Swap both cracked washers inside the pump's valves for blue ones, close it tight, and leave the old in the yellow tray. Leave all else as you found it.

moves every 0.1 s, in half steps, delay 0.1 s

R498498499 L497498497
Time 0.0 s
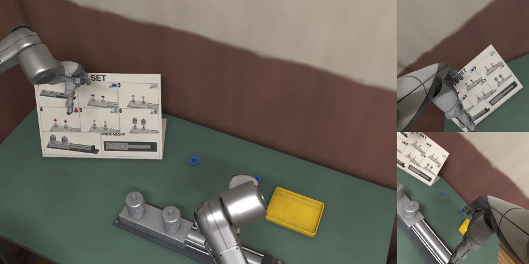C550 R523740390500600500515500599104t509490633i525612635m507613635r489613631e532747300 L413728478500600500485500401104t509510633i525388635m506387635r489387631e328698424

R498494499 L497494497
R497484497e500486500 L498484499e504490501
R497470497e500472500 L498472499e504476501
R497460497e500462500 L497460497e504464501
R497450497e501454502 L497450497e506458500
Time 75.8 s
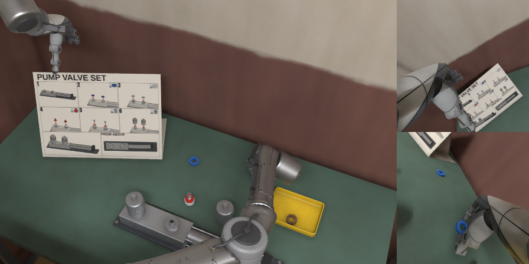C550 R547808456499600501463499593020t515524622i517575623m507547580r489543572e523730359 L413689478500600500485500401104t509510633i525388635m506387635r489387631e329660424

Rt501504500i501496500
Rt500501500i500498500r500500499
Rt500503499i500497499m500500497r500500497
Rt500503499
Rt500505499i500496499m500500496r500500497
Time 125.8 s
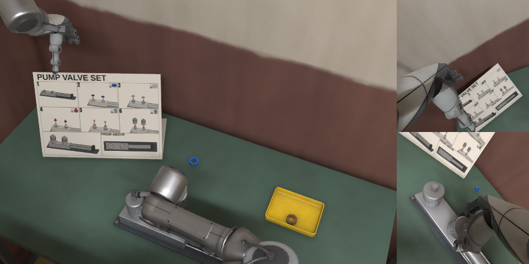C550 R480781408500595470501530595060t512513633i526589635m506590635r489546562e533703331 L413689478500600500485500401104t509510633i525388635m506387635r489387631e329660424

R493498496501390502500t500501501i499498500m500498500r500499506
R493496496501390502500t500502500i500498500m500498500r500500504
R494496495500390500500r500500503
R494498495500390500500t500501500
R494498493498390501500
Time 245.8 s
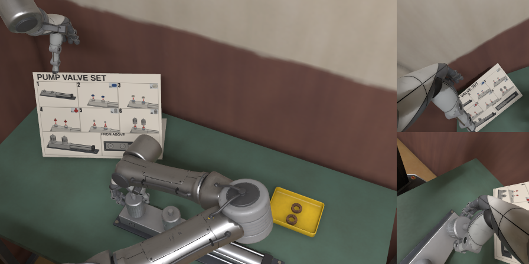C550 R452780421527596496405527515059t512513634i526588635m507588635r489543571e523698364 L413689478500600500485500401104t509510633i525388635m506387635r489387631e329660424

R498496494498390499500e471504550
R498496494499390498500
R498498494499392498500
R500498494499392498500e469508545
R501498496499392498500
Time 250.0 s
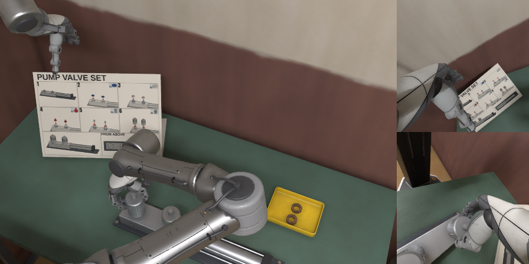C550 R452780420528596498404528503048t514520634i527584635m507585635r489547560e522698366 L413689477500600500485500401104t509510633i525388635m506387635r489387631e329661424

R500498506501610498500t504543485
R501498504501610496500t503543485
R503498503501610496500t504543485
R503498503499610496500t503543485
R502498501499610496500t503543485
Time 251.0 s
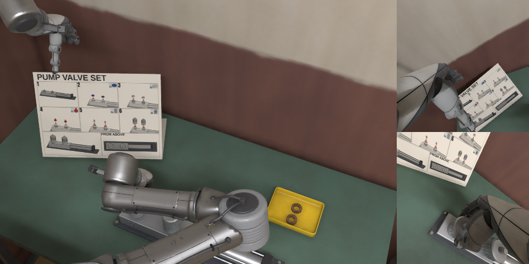C550 R452780421483596477550528582048t513519634i526583635m506584635r489547560e523709364 L413689478500600500485500401104t509510633i525388635m506387635r489387631e329660424

R503498495496610499500t503544485e469514549
R500498494494602500500t503544485
R501496496494562500500t503544485
Rt503544485
R499496498496504501500t503544485
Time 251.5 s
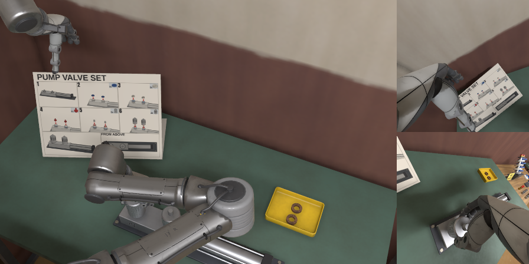C550 R453780421471596498595529511048t513519634i526583635m506584635r489547560e517713374 L413689478500600500485500401104t509510633i525388635m506387635r489387631e329660424

Rt503544485
Rt503544485
Rt502534490i497482496m501482495
R499496498499498502500t500512498i499494499m500494499
Rt500499500i500501500m500501500
R499496498499494502500
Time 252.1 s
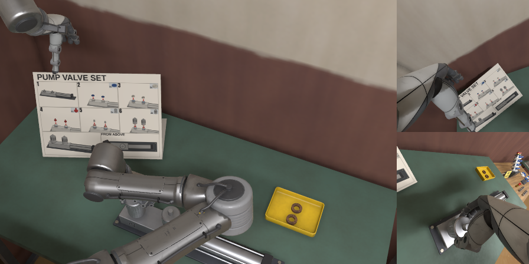C550 R453780421472596498595528509049t513519634i526584635m506584635r489547560e517713375 L413689478500600500485500401104t509510633i525388635m506387635r489387631e329660424

R498498499498488501500m500501500
R498498499498470501500t500501500i500501500m500501500
R498498499498450501500t500499500i500503500m500503500
R498498501500424500500t499495500i500505500m500506500r500499503e516486477
R496498501501402502500m501504500r500497506
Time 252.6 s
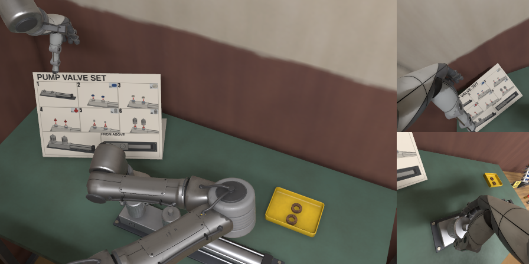C550 R453780421472596490591529530054t513516634i526586635m506587635r489547560e518712373 L413689478500600500485500401104t509510633i525388635m506387635r489387631e329660424

R494496500501392502500t500497500i500501500m501501500r500497507
R494498500500390500500t500501500i499499500m501498500r500498507
R494500500502390499500m500497500e519480467
R493498498501392502500r500500503
R493498496501392502500t500501500
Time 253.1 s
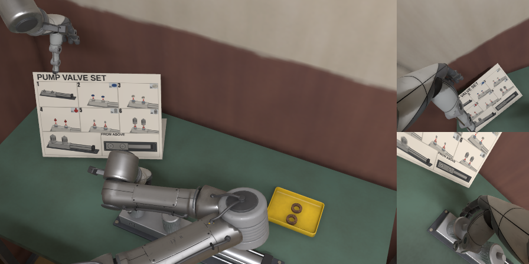C550 R452780421494596471524530593060t512513634i525589635m507589635r489543570e524707363 L413689478500600500485500401104t509510633i525388635m506387635r489387631e329660424

R493498496501392502500r500500501
R494498495501392502500
R494498495501392502500
R494498495499392502500e489472520
R494498493499390502500
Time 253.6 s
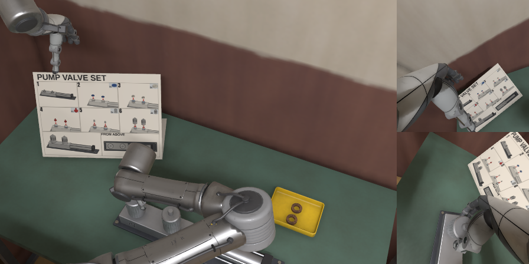C550 R452780421522595480432530567059t512513634i525588635m507588635r489543571e525701361 L413689478500600500485500401104t509510633i525388635m506387635r489387631e329660424

R496496493500390500500
R498498492500390500500
R498498492498392501500
R498498492498392499500
R498498492498392499500e472504546
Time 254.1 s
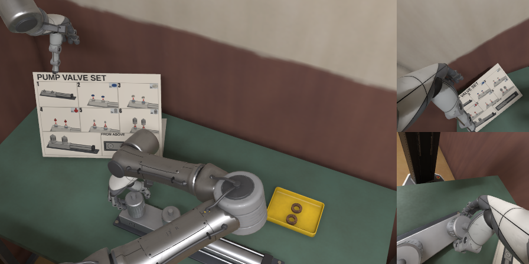C550 R453780421528596509408529475059t512513634i525589635m507588635r489543571e521698368 L413689478500600500485500401104t509510633i525388635m506387635r489387631e329660424

R500498492498390499500e471504544
R500498494498390499500e471502542
R503498495498392499500
R503498495499390496500
R501498498499390498500
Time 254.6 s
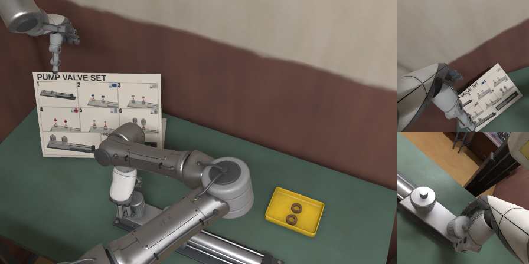C550 R453780421506596529474529408059t512513634i525588635m507588635r489543571e515698378 L413689478500600500485500401104t509510633i525388635m506387635r489387631e329660424

R502498499499392498500e482498522
R502498499501392498500
R502498499501390498500
R502498499499398498500
R499498498499438498500
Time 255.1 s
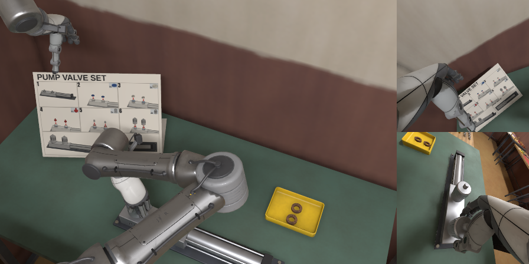C550 R453780421478595521567530432059t512513634i525588635m506588635r489543571e512699381 L413689478500600500485500401104t509510633i525388635m506387635r489387631e329660424

R497500497501478498500
R497500497501496498500
hold
Rt500502500i500498500m500498500
R498498499t501505500i500495500m500495500
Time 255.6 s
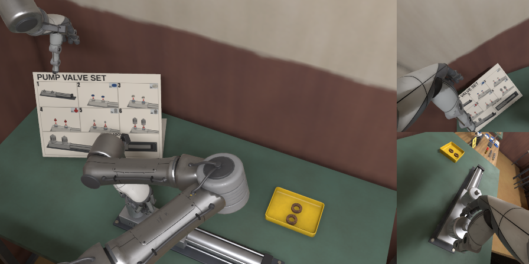C550 R453780421474596514584529454058t512513634i525588635m507588635r489543571e513699380 L413689478500600500485500401104t509510633i525388635m506387635r489387631e329660424

Rm500495500
Rt501504500i500495500m500495500
Rt500508499m500496499
Rt502525495i499488498m500488496r500500497
Rt504541488i498480496m500481494
Rt504544486i498478495m500478493r500500497
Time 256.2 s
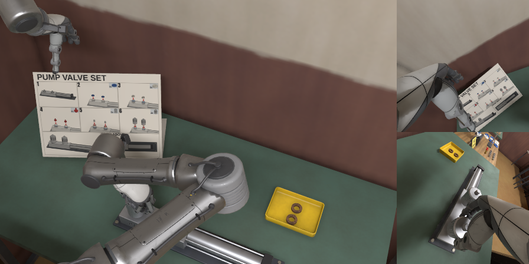C550 R453780421475596514583529453050t513518634i525584635m506584635r489543571e513699381 L413689478500600500485500401104t509510633i525388635m506387635r489387631e329660424

R498496499500504500500t505544485i498476495m499476493r500500497
R497496497501524502500t504544485r500500497
R497498497501548502500t504543485m499476492r500500497
R496498495501576502500t504543485r500501497
R494498495502598501500t504543485r500501497e500498500
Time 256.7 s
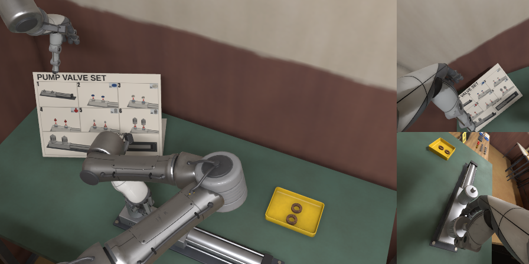C550 R453780421479596518574528438048t514520634i526583635m506584635r489544565e512699382 L413689478500600500485500401104t509510633i525388635m506387635r489387631e329660424

R494498495503608503500t504543485r500501497
R493498496503610503500t504543485i497476494
R493498498502610501500t504543485r500501498
R494498500502610501500t504543485e517500478
R492498500502610501500t504543485r500502499
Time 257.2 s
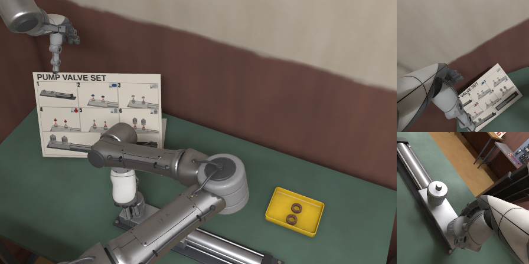C550 R453780421505596528488528405048t514520634i526583635m506584635r489545561e513700380 L413689478500600500485500401104t509510633i525388635m506387635r489387631e329660424

R494498502504610501500t504543485
R494498502504610501500t504543485e525496464
R495498504504608499500t504543485
R495498504504608499500t504543485
R497498505504610499500t504543485e520492463
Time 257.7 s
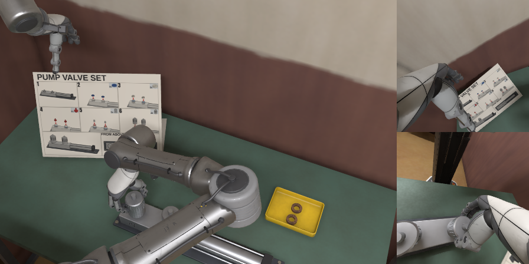C550 R452781421527596509412528463048t514520634i526583635m506584635r489547560e519698371 L413689478500600500485500401104t509510633i525388635m506387635r489387631e328660424

R497498505503608497500t504543485
R499498504503608497500t504543485
R501498504501610498500t504544484
R501498504499610498500t504544484
R501498504499610496500t504543485
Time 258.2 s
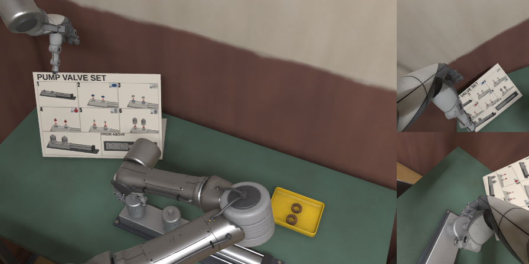C550 R452781421522596482424528558048t514520634i526583635m506584635r489547560e524699361 L413689478500600500485500401104t509510633i525388635m506387635r489387631e329660424

R502498501499610496500t503544484
R502498501499610496500t503544484
R502498501497610497500t503543484
R504498499497610497500t503544484e481518541
R504498499496610499500t503544484
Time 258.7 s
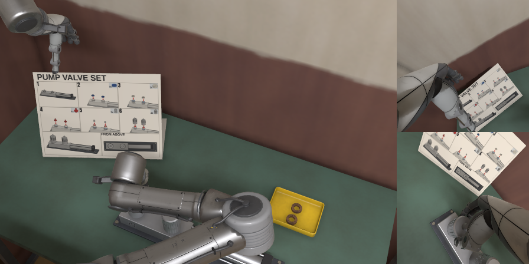C550 R452781421495596472513528595048t513519634i526583635m506584635r489547560e525707361 L413689478500600500485500401104t509510633i525388635m506387635r489387631e329660424

R503498497496608499500t503544484
R503496495496608499500t503544485
R501496496496610499500t503544485e470512548
R501498496494602500500t503544484
R499496496494562500500t503544484
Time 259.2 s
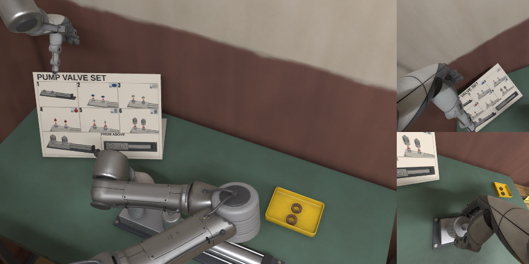C550 R453781421473596491589529536048t513519634i526583635m506583635r489547560e519712371 L413689478500600500485500401104t509510633i525388635m506387635r489387631e329660424

R499496498496522501500t503544485m501477493
Rt503544485
Rt503544485
R499498498500500500500t503544484
Rt503544484
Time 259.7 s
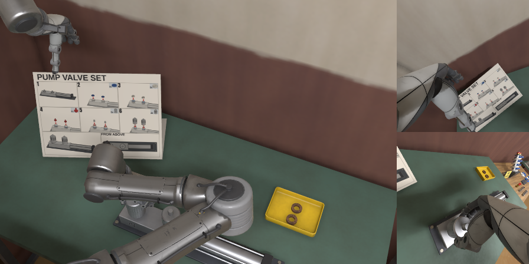C550 R453781421472596498595528509048t513519634i526583635m507583635r489547560e517713375 L413689478500600500485500401104t509510633i525388635m506387635r489387631e329660424

Rt503544484
Rt503544484
Rt502538489i497480496m500480494
R500498500499498502500t500517497i499492499m500492498
R500496500497496505500t500499500i500501500m500500501
R500496500497494505500m500501500
R498498501499490502500i500501500m500501500
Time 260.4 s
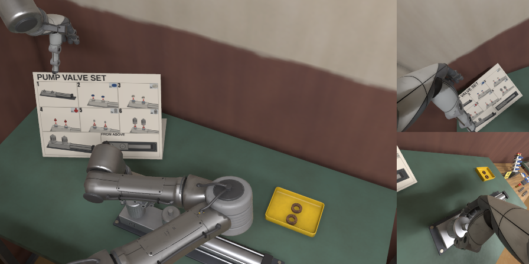C550 R453781421472596498595528510050t513517634i526584635m506584636r489547560e517713375 L413689478500600500485500401104t509510633i525388635m506387635r489387631e329660424

R496498499498476501500t500501500i500501500m500501500
R496496499498456501500t500500499i500502500m500502500
R496496501501428502500t499496500i500506500m500506500r500499502
R496498501501404502500t499495500m500506499r500498506
R496498499500394500500t499497500i499503500m500504499r500497507e524480462
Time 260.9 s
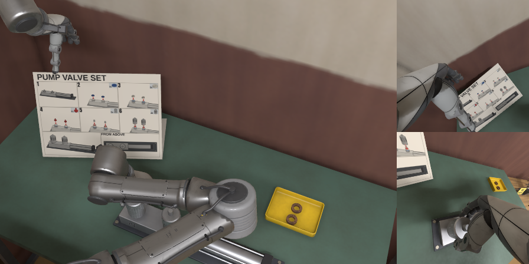C550 R453781421474596487586529542056t513514634i526587635m506588636r489547561e519712371 L413689478500600500485500401104t509510633i525388635m506387635r489387631e329660424

R494498500500392500500t500501500i499499500m500499500r500498507
R492498500501390502500i500498500m500497500r500499505
R494498500501390502500i500498500
R495500497501392502500r500500502e514472475
R493498496501392502500
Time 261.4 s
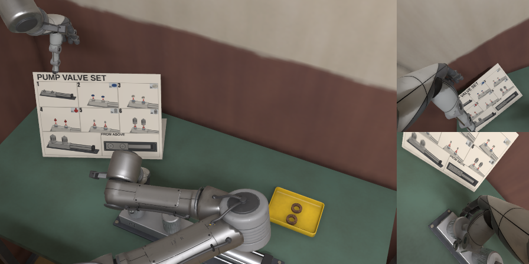C550 R452781421499595470508530595059t512513634i526589635m506589635r489544570e524707362 L413689478500600500485500401104t509510633i525388635m506387635r489387631e329660424

R493496496501392504500
R494500495501392502500
R494498495501392502500
R494498493499392502500
R496496493499392502500
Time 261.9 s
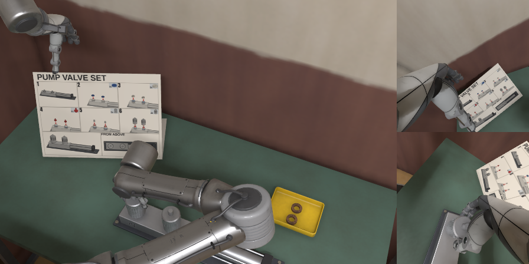C550 R453781421525595483422530555059t512513634i526588635m506589635r489544571e524699362 L413689478500600500485500401104t509510633i525388635m506387635r489387631e328660425

R496496493498392501500
R496498493500392500500
R498498492498392501500e475502543
R498498492498390499500e472504546
R498498494498390499500e470504546
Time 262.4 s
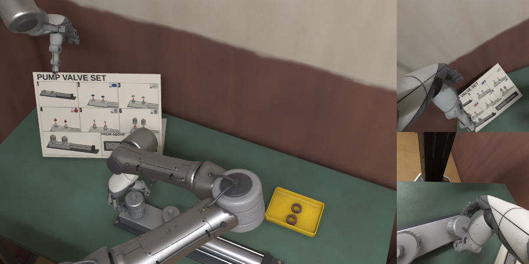C550 R453781421526596513413529460059t512513634i526589635m506589635r489544571e520698370 L413689478500600500485500401104t509510633i525388635m506387635r489387631e328660425

R500498494498392499500
R503498495499392498500
R503498495499390498500
R501498498499390496500e477500530
R502498499499392496500
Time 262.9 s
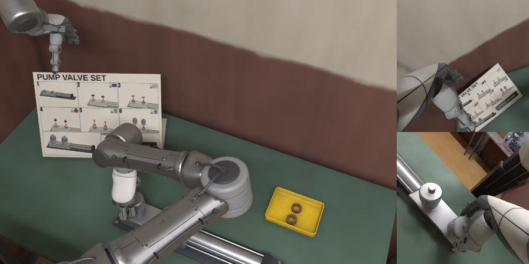C550 R453781421501595530491530405059t512513634i526588635m506589635r489544571e514699378 L413689478500600500485500401104t509510633i525388635m506387635r489387631e329660424

R500498500499392498500
R502498499499390498500
R502498499499394498500e497498503
R499498498501430498500
R497496497501472498500
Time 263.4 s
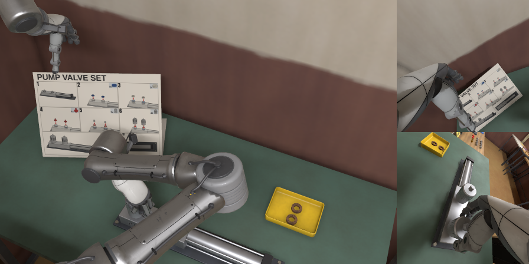C550 R453781421476596517577530443059t512513634i526588635m506589635r489544571e512699381 L413689478500600500485500401104t509510633i525388635m506387635r489387631e329660424

hold
hold
Rt500501500i500499500
Rt501504500i500495500m500496500
Rt501505500m500495500
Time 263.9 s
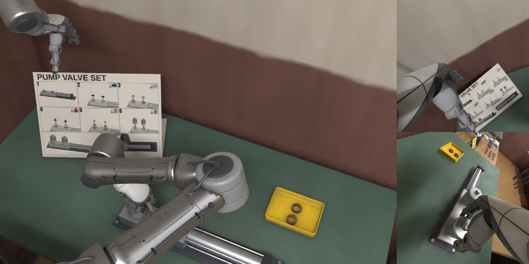C550 R453781421475596514584529454058t513514634i525588635m506589635r489544571e512699381 L413689478500600500485500401104t509510633i525388635m506387635r489387631e329660424

Ri500495500
Rt500499500i500500499m501495500
Rt501513499i499494499m500494499r500500499
Rt502530494i499485498m500487497r500500497
Rt505545486i498478496m499480494
R498498499500502500500t504544485i498478495m499479493r500500497
R498498499501518502500t505545484i497475494m499477492r500500497
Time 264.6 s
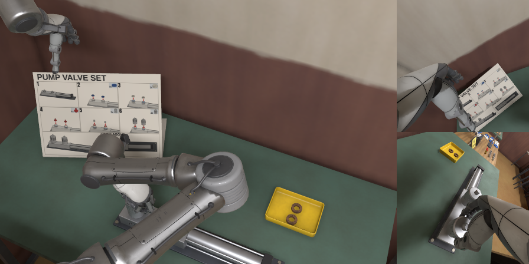C550 R453781421475596514584529453048t513519634i526583635m507584635r489544569e512699381 L413689478500600500485500401104t509510633i525388635m506387635r489387631e329660424

R497498497501542502500t505544484r500500497
R497500497501572502500t504544484r500500497
R494500495501596502500t504544484r500501497
R494500495502606501500t504544484r500501497e501498498
R493500498502610501500t504544484r500501497
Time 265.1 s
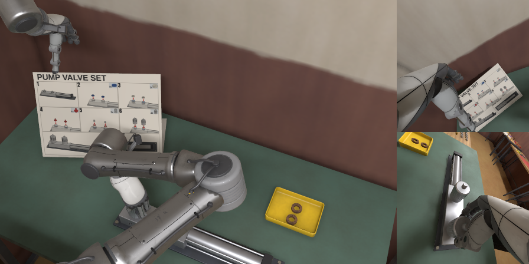C550 R453781421486596524550528418047t513519634i525583635m506583635r489544564e512699382 L413689478500600500485500401104t509510633i525388635m506387635r489387631e329660424

R493498498502610501500t504544484
R494498500503610503500t504544484r500501498
R494498500503608503500t504544484
R494498502502608501500t504544484r499502499e521496471
R494498502504610501500t504544484
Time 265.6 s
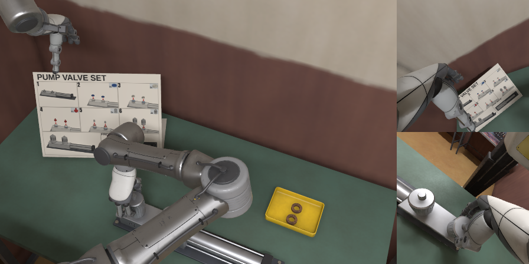C550 R452781421514596524454528416047t513520634i526583635m506584635r489546560e515699377 L413689478500600500485500401104t509510633i525388635m506387635r489387631e329660424

R495498504504610499500t504544484
R497498503504608499500t504544484
R497498505504610499500t504544484e522496462
R497500505504610499500t504544484
R499498504503608497500t504544484
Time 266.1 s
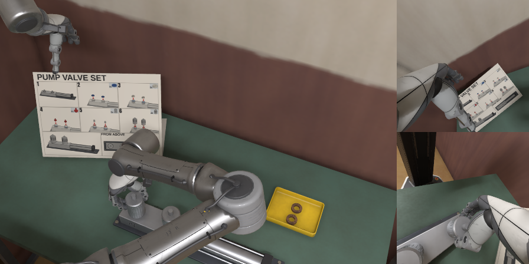C550 R452781421529596499404529498047t513519634i526583635m506584635r488547560e521698367 L413689478500600500485500401104t509510633i525388635m506387635r489387631e329660424

R501498504501608498500t504544484
R501498504501608498500t503544484
R501498504501608496500t503544484
R502498501499610496500t503544484
R502498501499610498500t503544484e492520515
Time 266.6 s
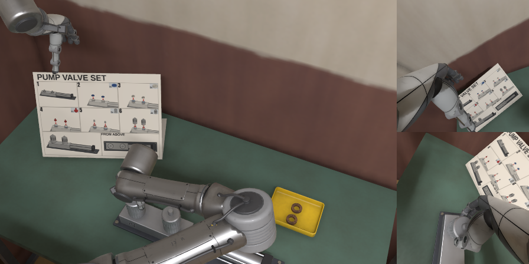C550 R452781421514596475450529582048t513519634i526583635m506583635r488547560e525702359 L413689478500600500485500401104t509510633i525388635m506387635r489387631e329660424

R502498501499610496500t503544484
R504498499497610497500t503545484
R504498499496610499500t503545484
R503498497496608499500t503545484
R501498496496608499500t503545484i498476495e469518551
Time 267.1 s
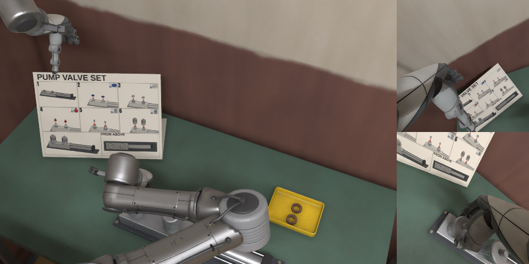C550 R453781421484596476547529584048t513519634i526582635m506583635r488547560e523709364 L413689478500600500485500401104t509510633i525388635m506387635r489387631e329661424

R501498496496610499500t503545484
R501498496496606499500t503545484e471512544
R499498496496572499500t503545484i497477494
R498498499496528501500t503545484m500478493
Rt503545484
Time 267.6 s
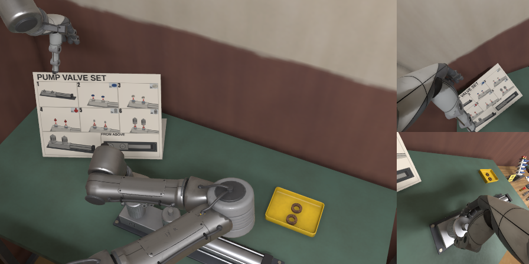C550 R453781421472596498595528513047t513519634i526582636m506583635r488547560e517713374 L413689478500600500485500401104t509510633i525388635m506387635r489387631e329660425

Rt503545484
R498498499500500500500t503545484
Rt503545484
Rt503545484
Rt503545484
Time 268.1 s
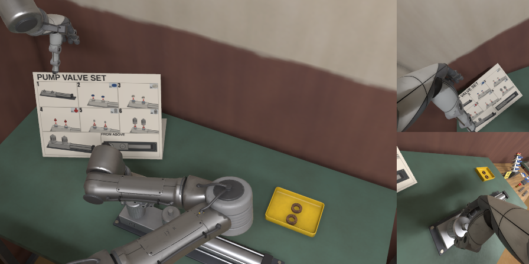C550 R453781421473596499596527510047t513519634i526582635m506583635r488547560e517713375 L413689478500600500485500401104t509510633i525388635m506387635r489387631e329660425

Rt502543486i498478495m500479494
Rt500522495i499489498m500490497
R498498501495498504500t500500499i499500500m500499500
R498498501495494504500t500499500i500501500m500501500
R498498499497492503500
R498498499499478502500t500501500i500501500m500501500
R496498499501460502500t500501500i500502500m500502500
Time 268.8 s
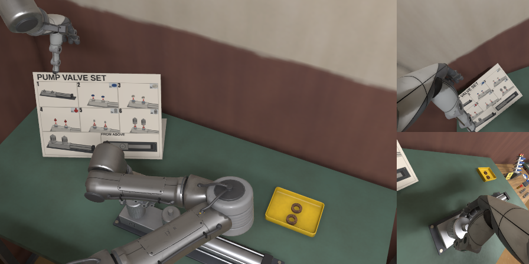C550 R453781421472596496595529512052t513515634i526584635m506584635r488547560e517713374 L413689478500600500485500401104t509510633i525388635m506387635r489387631e329660425

R496498501500434500500t500497500i500505500m500506500r500499501
R496498501500408500500t499495500i500507500m501508500r500498505
R494498500501396502500i500504500m501506500r500499505e524482462
R494498500501392502500t500499500i500501500m501501500r501499506
R494496500501392502500t500502500i500497500m500497500r501499506
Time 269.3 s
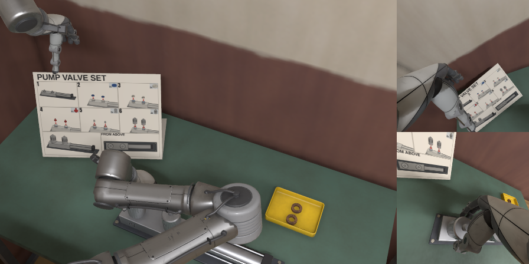C550 R453781421480596478565530570064t512511634i526591635m506592635r489545564e521710368 L413689478500600500485500401104t509510633i525388635m506387635r489387631e328660425

R494498500501390502500m500496500
R494498500502390501500r500499504e512474476 Le504504501
R493498498502392501500t500501500
R493498496501392502500
R494498495499392502500
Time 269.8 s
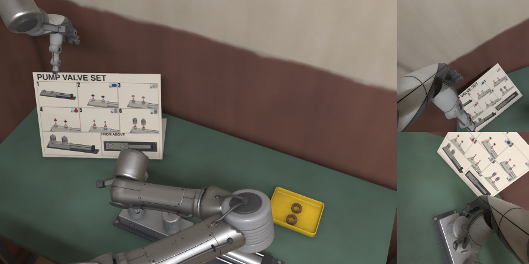C550 R452781421509595472472530591059t512513634i526588635m507588635r489544571e525704360 L413689478500600500485500401104t509510633i525388635m506387635r489387631e328660425

R494496495501392502500
R494496495501392502500
R496496493498392501500
R496496493498390501500
R496498493498390501500e474494545
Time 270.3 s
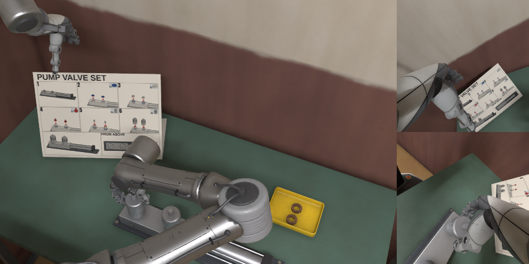C550 R453781421529595494407530522058t512513634i526588635m507588635r489544571e523698364 L413689478500600500485500401104t509510633i525388635m506387635r489387631e328660424

R498498492498392501500
R498496492498392501500
R500498494498392499500
R500498494499390498500e469504545
R501498496499390498500
